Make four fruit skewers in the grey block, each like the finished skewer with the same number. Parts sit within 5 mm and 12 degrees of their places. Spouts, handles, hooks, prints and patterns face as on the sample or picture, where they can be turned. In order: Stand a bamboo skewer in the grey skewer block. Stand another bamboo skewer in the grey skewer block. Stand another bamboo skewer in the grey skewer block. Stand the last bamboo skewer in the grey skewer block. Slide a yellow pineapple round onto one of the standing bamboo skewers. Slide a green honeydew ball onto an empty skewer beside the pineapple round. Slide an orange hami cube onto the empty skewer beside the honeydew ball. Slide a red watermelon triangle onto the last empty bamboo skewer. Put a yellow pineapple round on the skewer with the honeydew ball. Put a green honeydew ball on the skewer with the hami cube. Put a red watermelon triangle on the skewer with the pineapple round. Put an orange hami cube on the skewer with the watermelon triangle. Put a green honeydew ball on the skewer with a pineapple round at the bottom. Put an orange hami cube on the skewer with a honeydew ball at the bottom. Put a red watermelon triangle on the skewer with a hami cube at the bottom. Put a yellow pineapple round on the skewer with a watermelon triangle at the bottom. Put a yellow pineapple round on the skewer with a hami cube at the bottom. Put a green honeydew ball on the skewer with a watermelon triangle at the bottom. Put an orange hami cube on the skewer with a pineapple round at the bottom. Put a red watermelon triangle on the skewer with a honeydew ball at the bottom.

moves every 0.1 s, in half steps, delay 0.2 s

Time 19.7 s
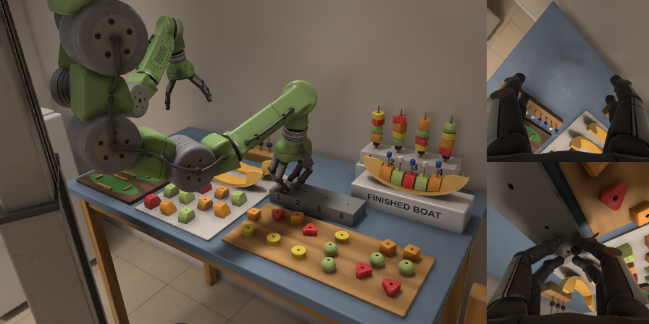C525 R519630488490597521407498463015t518484647i518515647m482515647r482485646e464584431 L441601598508598519599490508126t518574647i518426647m482426647r482574647e410576524

R500494498
R500484498
R498470498
R496458500500502500500
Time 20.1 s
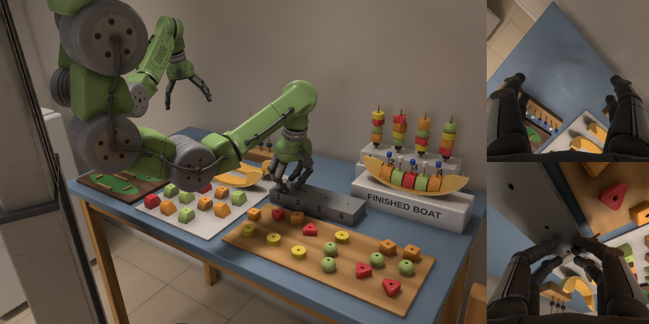C525 R519630488490597521407498463018t518483647i518517647m482517647r482483646e464584431 L441601598508598519599490508126t518574647i518426647m482426647r482574647e410576524

R496458500500514500500
R494468502500526500500
R494478504500532500500
R494486504500534500500e488500495 Le500502500
